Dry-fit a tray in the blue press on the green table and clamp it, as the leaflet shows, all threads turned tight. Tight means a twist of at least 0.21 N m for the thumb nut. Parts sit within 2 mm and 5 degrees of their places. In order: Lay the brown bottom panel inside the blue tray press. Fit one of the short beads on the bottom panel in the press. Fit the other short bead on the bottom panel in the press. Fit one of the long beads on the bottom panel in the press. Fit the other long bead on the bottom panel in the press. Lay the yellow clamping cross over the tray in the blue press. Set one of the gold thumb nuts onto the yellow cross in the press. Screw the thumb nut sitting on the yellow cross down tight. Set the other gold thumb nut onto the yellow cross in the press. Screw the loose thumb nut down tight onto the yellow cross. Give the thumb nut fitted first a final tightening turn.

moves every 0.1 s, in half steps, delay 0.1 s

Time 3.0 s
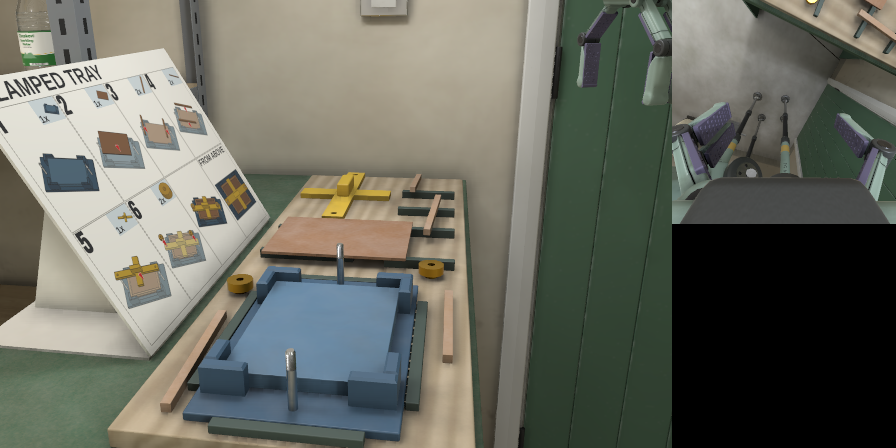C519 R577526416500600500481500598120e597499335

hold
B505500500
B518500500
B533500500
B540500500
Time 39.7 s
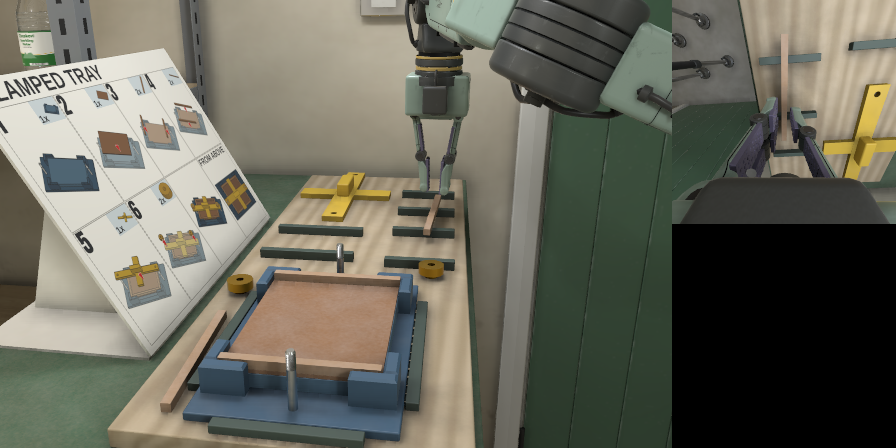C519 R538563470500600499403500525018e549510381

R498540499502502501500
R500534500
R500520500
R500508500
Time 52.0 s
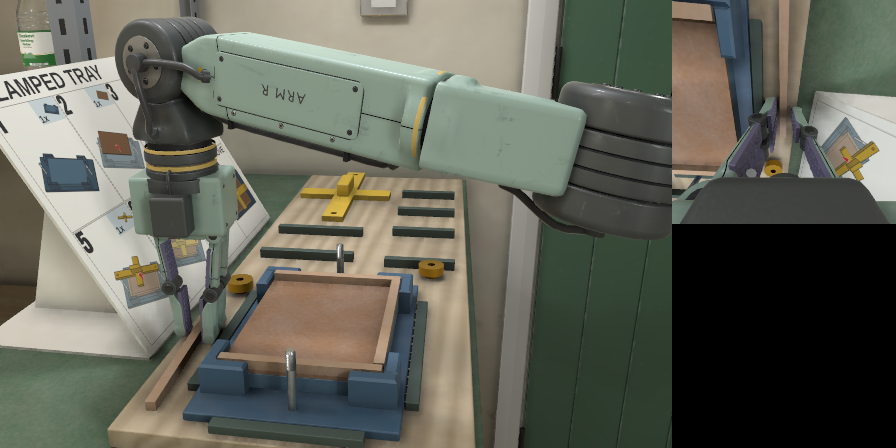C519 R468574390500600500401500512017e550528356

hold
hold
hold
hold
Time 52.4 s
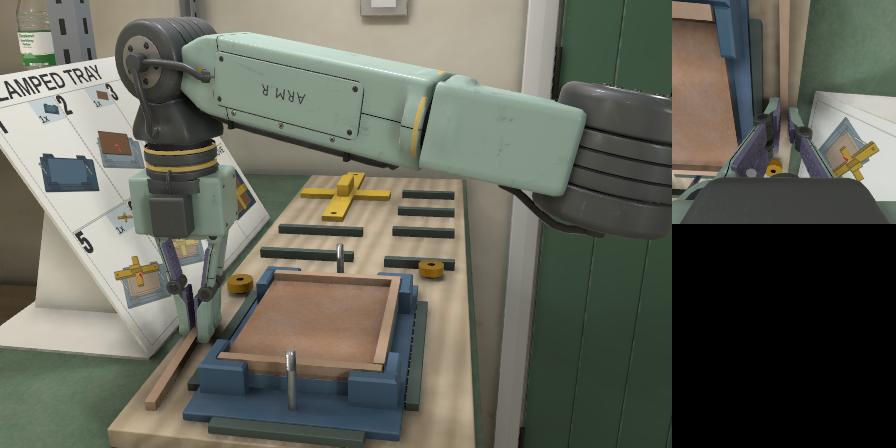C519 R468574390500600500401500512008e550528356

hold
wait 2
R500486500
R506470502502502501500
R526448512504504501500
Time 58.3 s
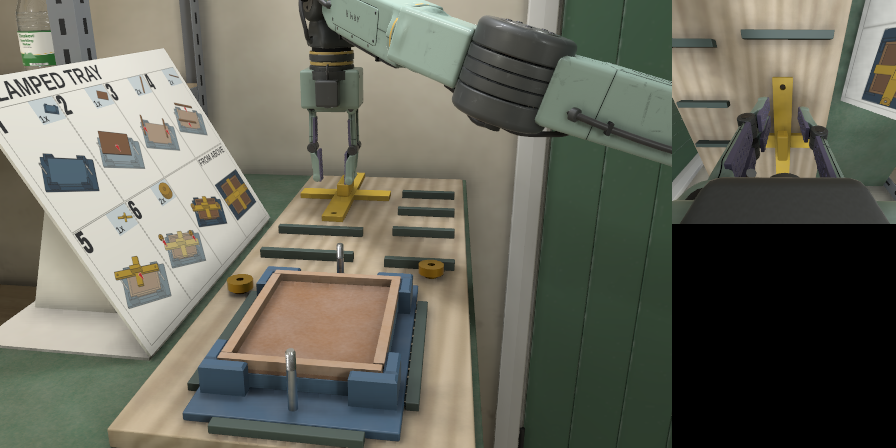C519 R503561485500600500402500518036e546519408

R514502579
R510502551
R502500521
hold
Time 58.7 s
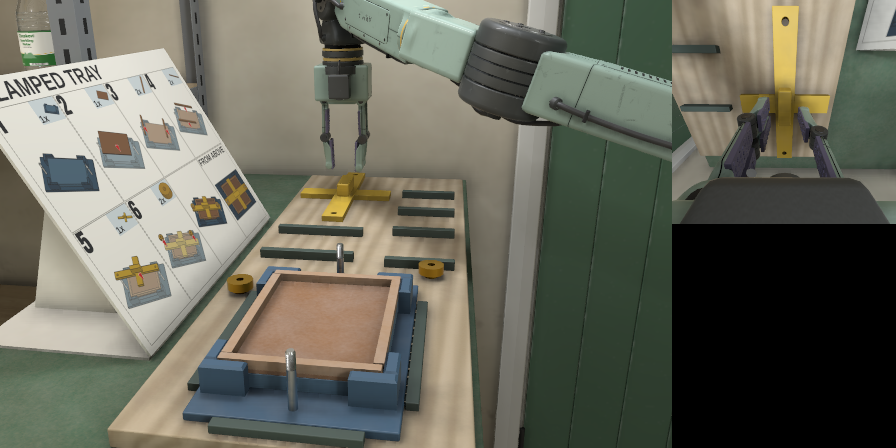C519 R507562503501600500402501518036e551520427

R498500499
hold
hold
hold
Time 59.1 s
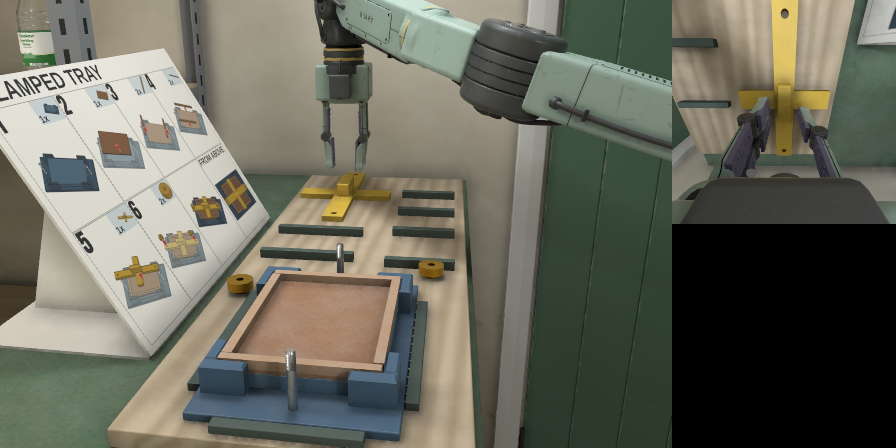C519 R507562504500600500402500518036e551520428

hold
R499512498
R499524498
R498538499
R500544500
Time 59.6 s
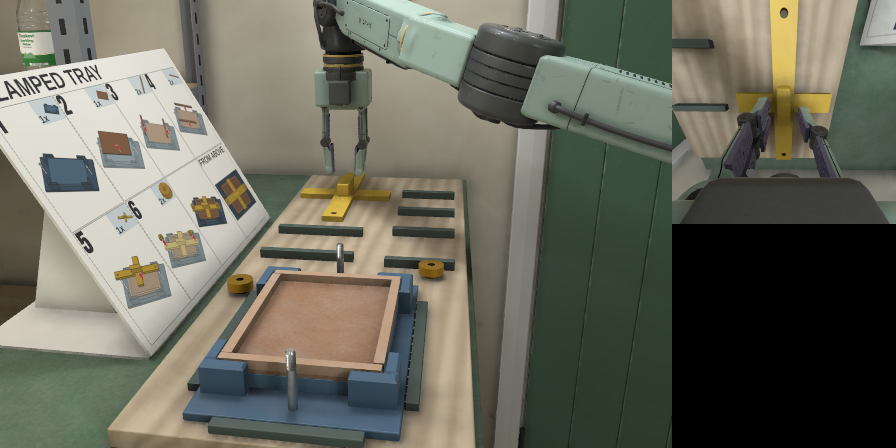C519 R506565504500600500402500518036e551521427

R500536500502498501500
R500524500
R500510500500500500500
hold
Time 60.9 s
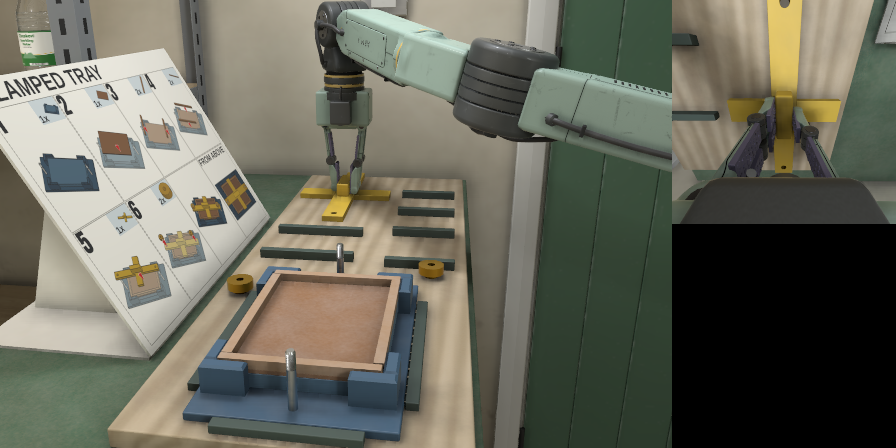C519 R507572504500600500402500518020e549525425

hold
hold
hold
R498484499
R498466491
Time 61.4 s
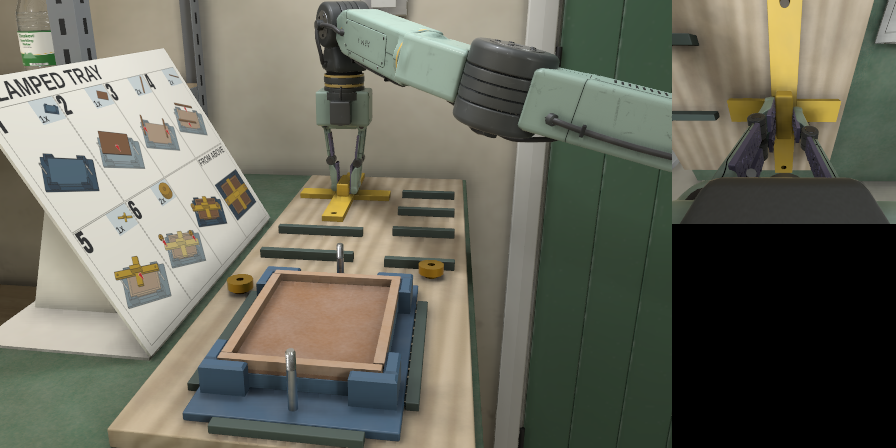C519 R507572504500600500402500518019e549525425

R498446464
R496440428
R493452391
R492470372
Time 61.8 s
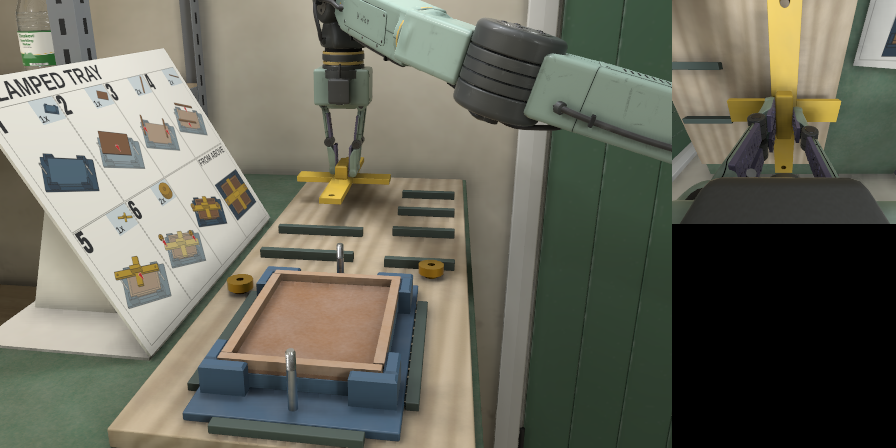C519 R506561494499600500402499518019e548520418

R491482362
R493484362
R493484362
R491484360
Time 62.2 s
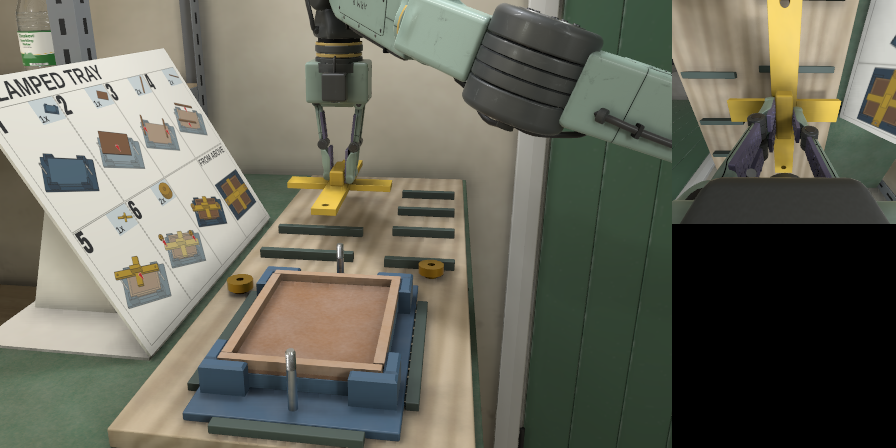C519 R504557463499600500402499518019e546516385

R491484360
R493484362
R491484362
R493484362
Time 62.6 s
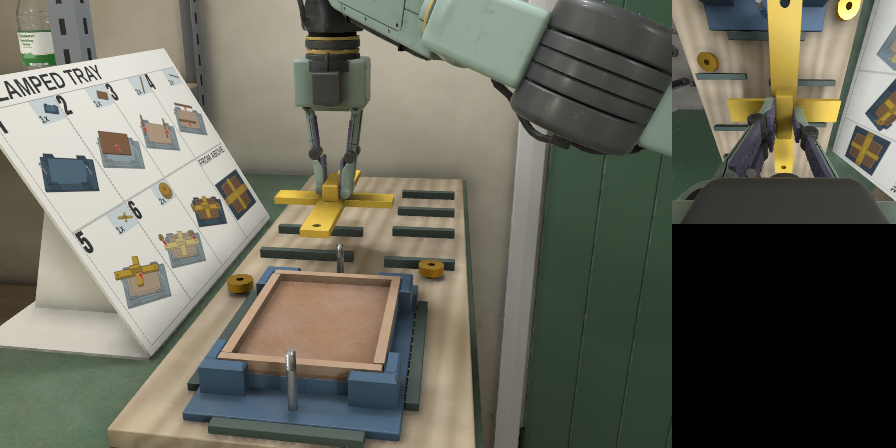C519 R502554438499600501402499518019e550516367

R491486362
R493484362
R492484364e545510426
R492486364e551496432
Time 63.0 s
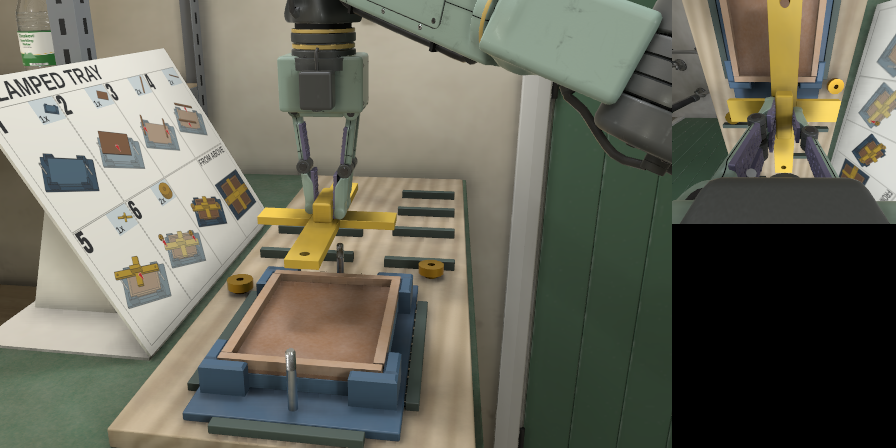C519 R500551409500600500402500518019e558516348

R493498375e555486441
R494510388e548492450
R495526432
R496534470
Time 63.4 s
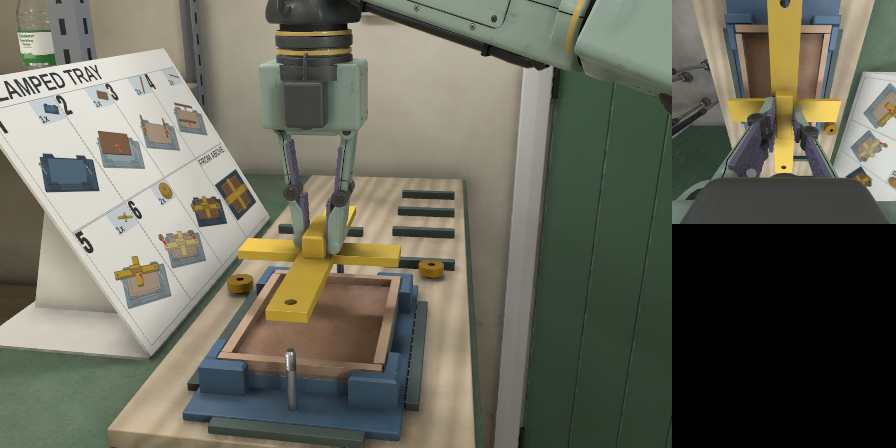C519 R498551385500600500402500518019e568515335

R499526496
hold
hold
hold
hold
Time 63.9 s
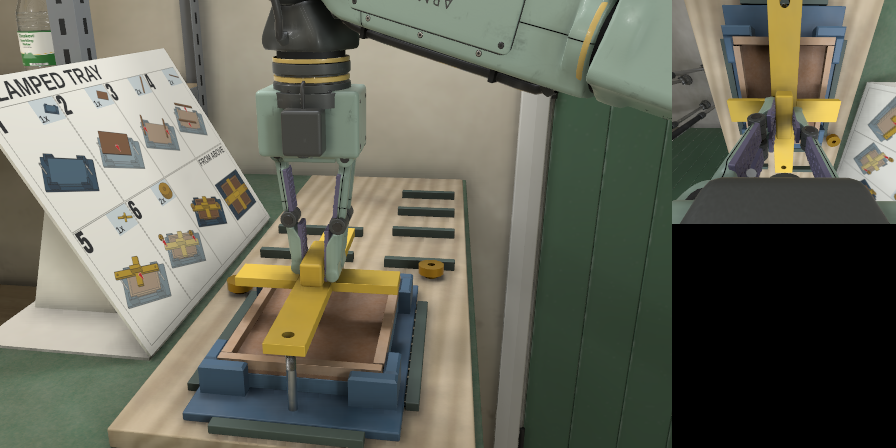C519 R498555383500600500402500518019e570517333

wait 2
R502504501
R504508501
R502512501502500501500
R500514500
R500518500
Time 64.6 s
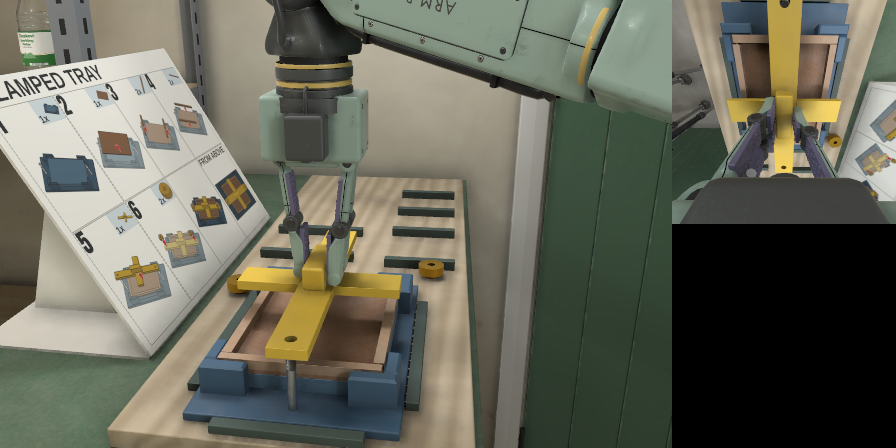C519 R499557384500600500402500518019e570518332

R500520500
R500518500
R500512500
hold
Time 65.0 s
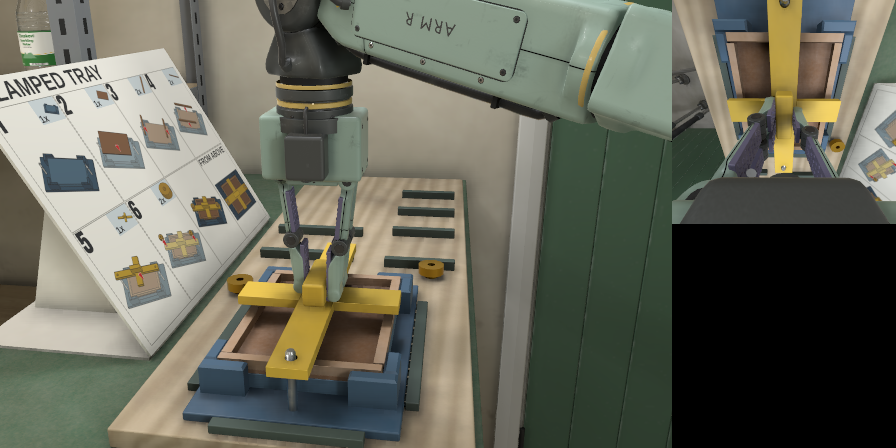C519 R499561384500600501402500518019e570520331

hold
hold
R500502500
R500504500
R500506500
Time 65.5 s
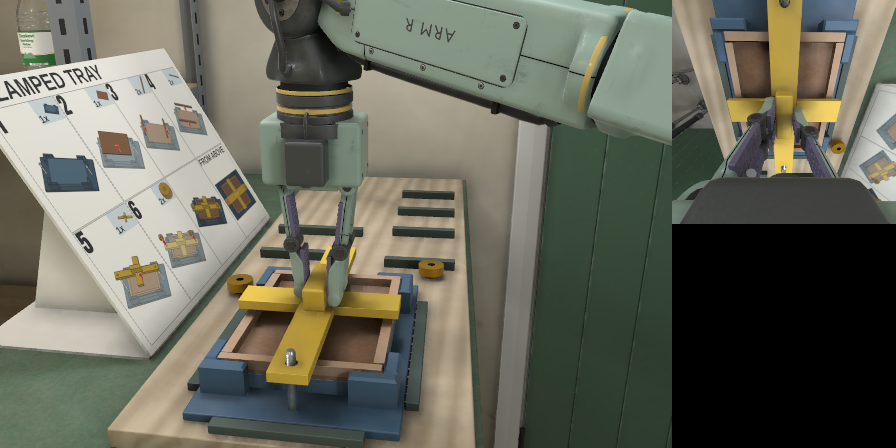C519 R499562384500600501402500518019e570521331

R500506500
hold
R500502500500500500511
hold
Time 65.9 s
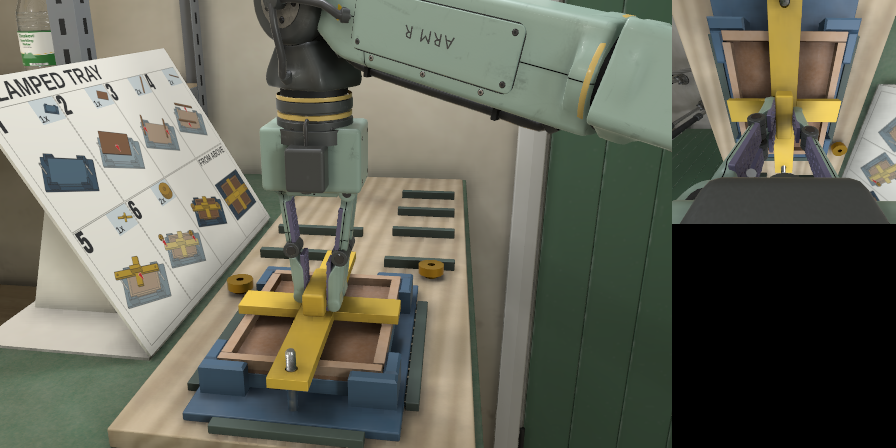C519 R498563384500600501402500518019e570521331

hold
hold
hold
hold
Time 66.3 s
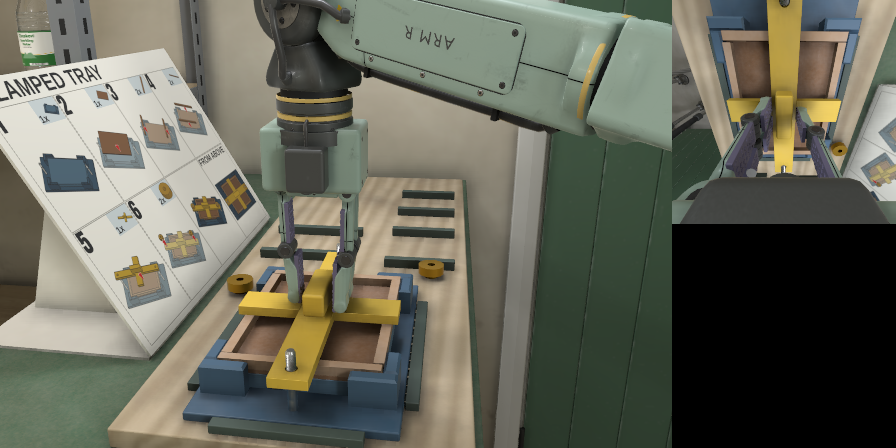C519 R498563384500600501402500518031e570521331

R500484500
R499466502
R499434504500496500500
R493418508500486500500
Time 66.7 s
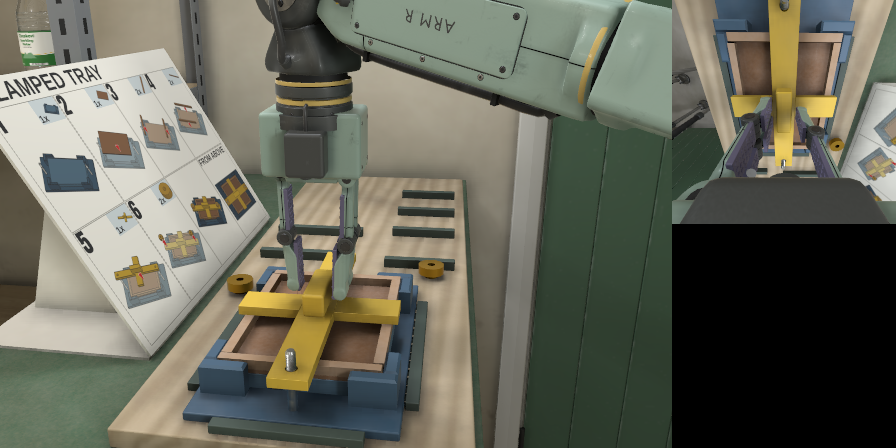C519 R498556384500600501401500517031e570518333

R480446525498456499500
R466492544498426499500
R457522554500410500500
R457530554500408500507
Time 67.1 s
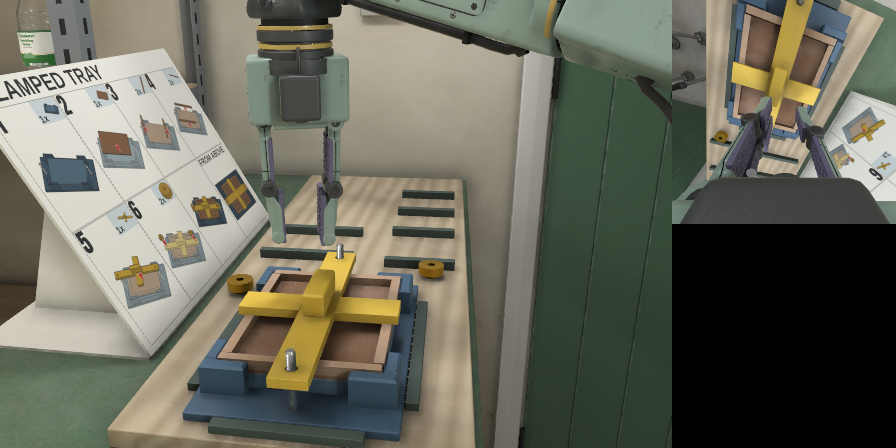C519 R494550390500600500402500480031e566513339

R457530554500408500500
R456532556500408500500
R454532555499406502500
R457532554499408502500
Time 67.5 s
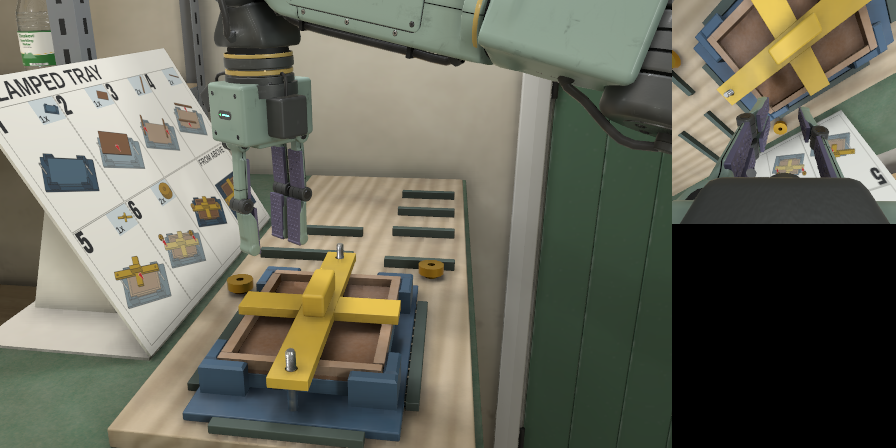C519 R485557402501600500435501424038e559512350

R460530551499412502500
R461528547499418502500
R470520537499438502500
R481514523501460502500
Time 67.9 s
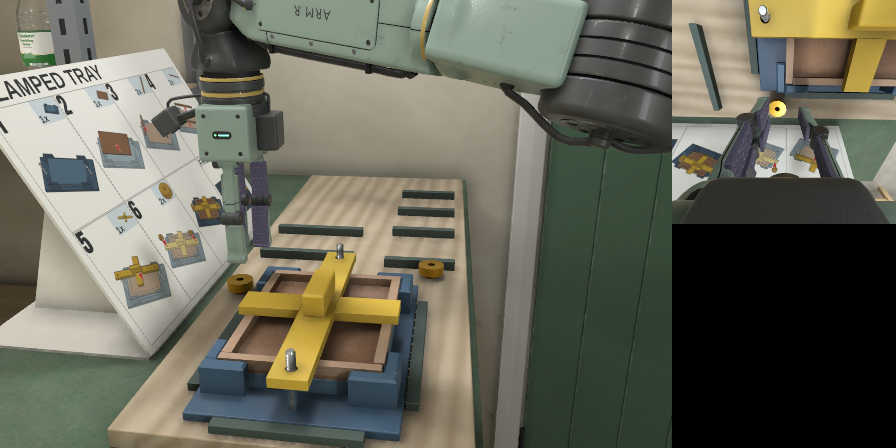C519 R477562412500600500489500401038e552514362

R491506510502480501500
hold
hold
hold
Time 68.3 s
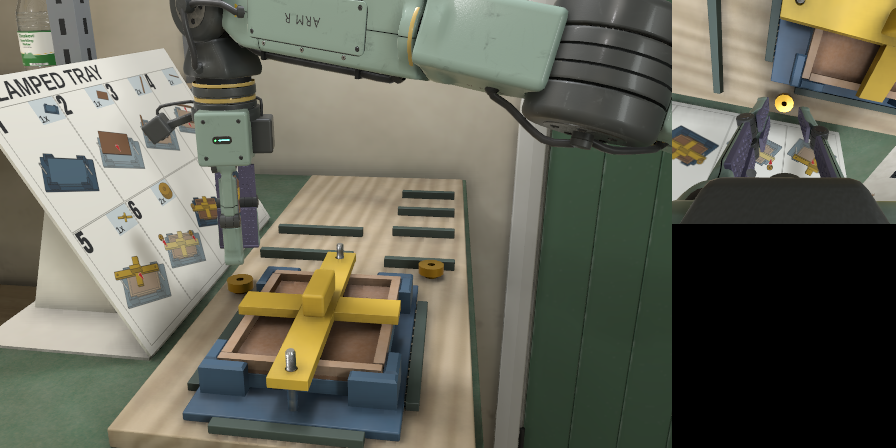C519 R475563414500600501502501400038e550515366

hold
R500500500
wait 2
R500508500499510502503
R501518498498520501507
R501530498498524499500
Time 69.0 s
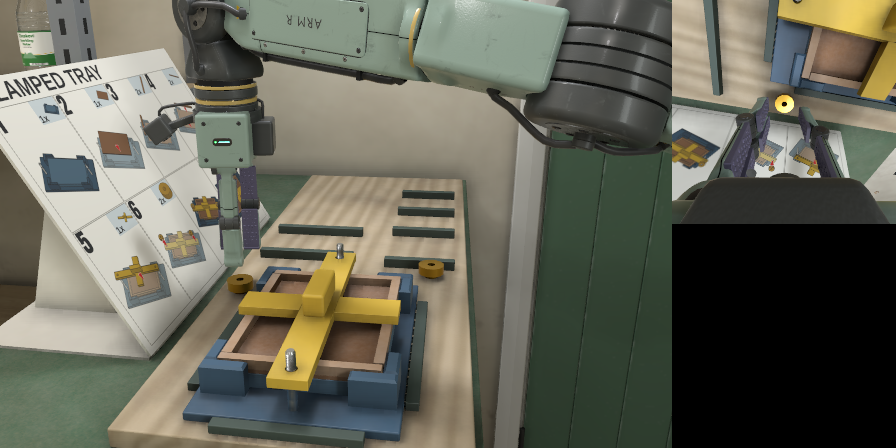C519 R475564414499600500498500400041e551515365

R501538498498524499500
R500534500500514500500
R500524500500506500500
hold
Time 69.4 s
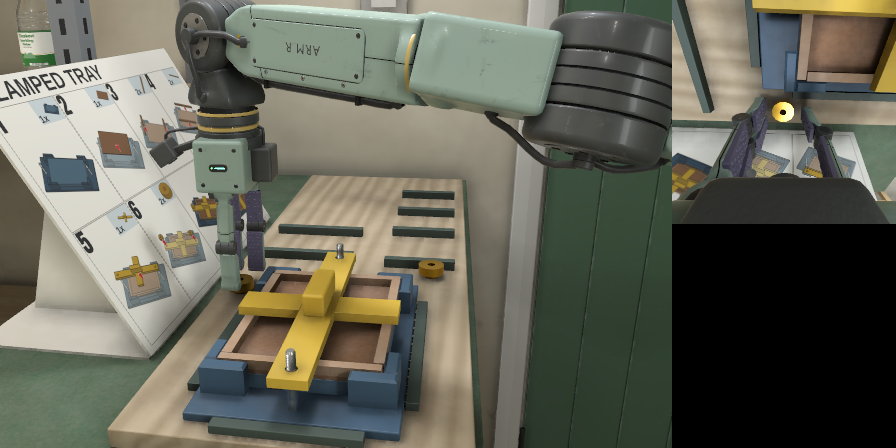C519 R475572414500600499484499401045e550518363

hold
hold
R500500500500500500460
R500500500500500500460
R500500500500500500460
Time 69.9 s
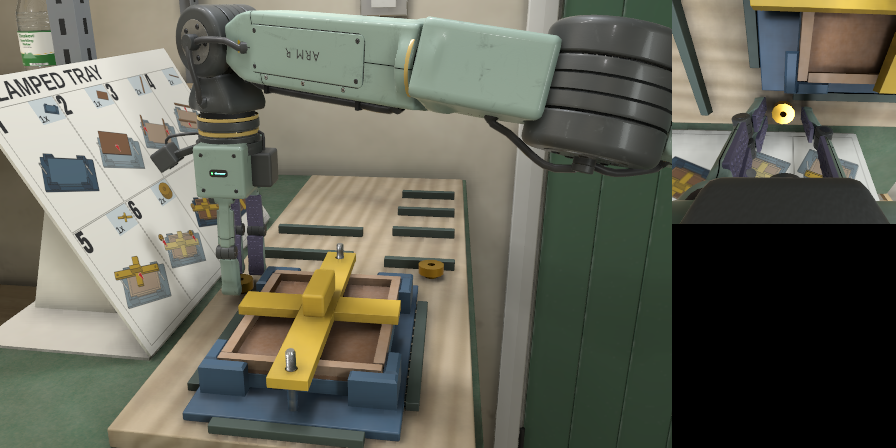C519 R475572414500600499484499401043e550519363

R500500500500500500463
hold
hold
hold
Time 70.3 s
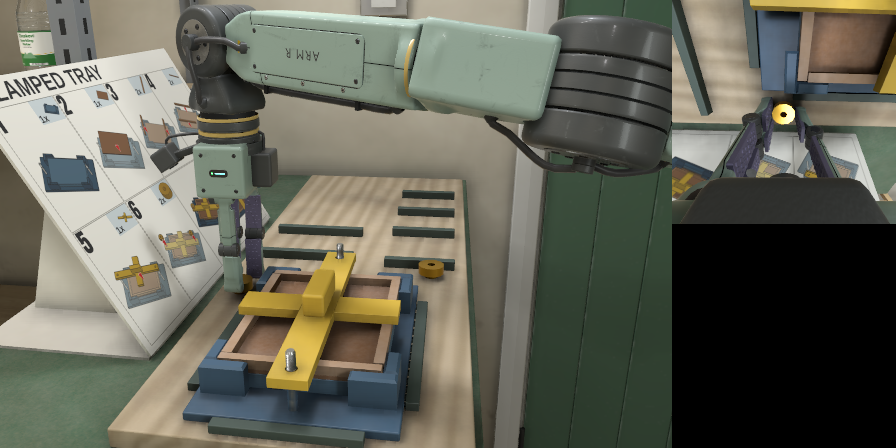C519 R475572414500600499484499401028e550519363

hold
hold
hold
R500484500
R502464499500494500500
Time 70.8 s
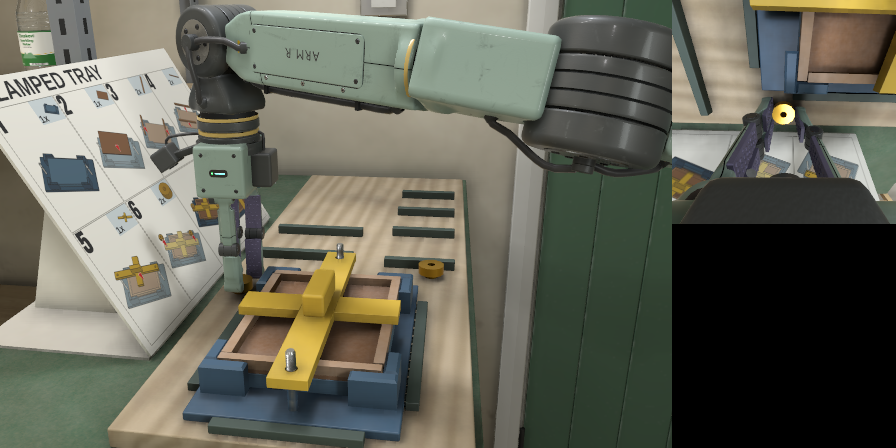C519 R475572414500600499484499401027e550518364

R515444500500470500500
R528440498500442500500
R538452497500420500500
R545470497502408501500
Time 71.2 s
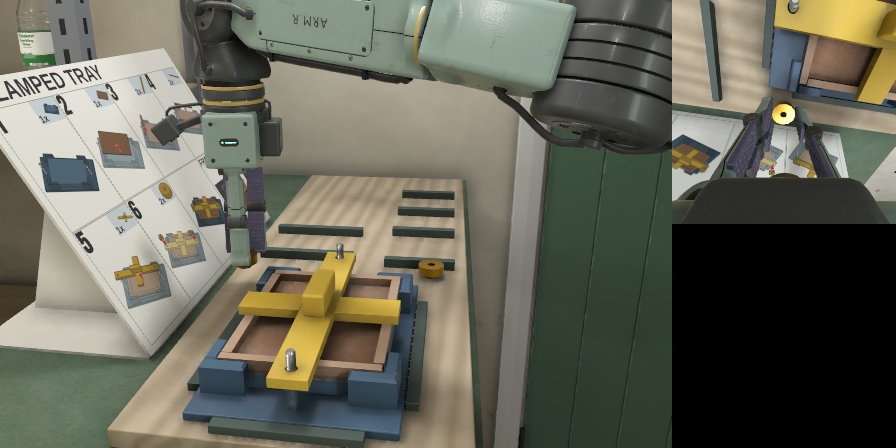C519 R479561413499600499512499401027e553511362

R547482497502404499500e523486465
R547484495501400498500e517502463
R545482495501400498500e516502467
R547482495501400498500e521490471
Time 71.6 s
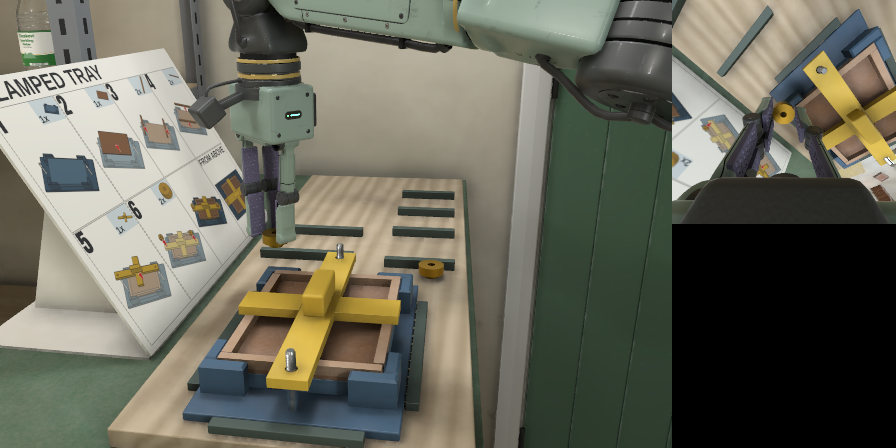C519 R487557413499600500566500425027e557509356

R549482498501400498500e521494471
R545482497500402500500e522488475
R543486496500404500500e521496473
R541490495501412498500e517496478
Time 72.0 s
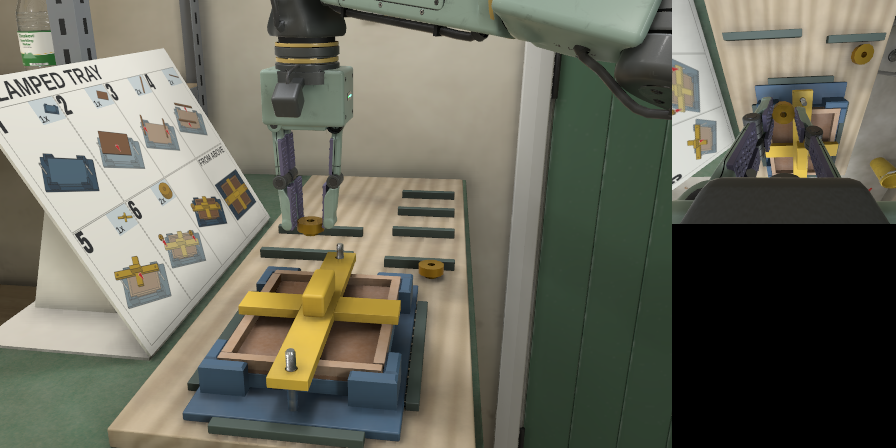C519 R497554412499600500599501486027e561507350

R530506498501438498500e514500481
R517516499501462498500
R506514500501482498500
hold
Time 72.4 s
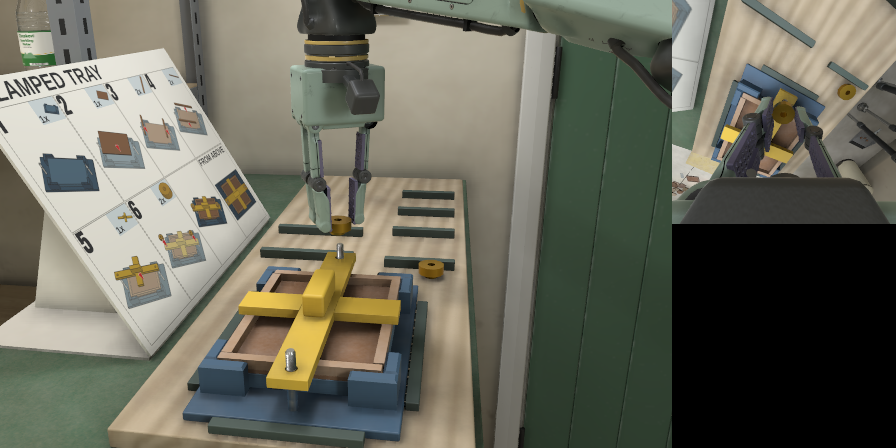C519 R503554411500600499594501533027e564507346

R500500500
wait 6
R500504500
R500510500
R500512500
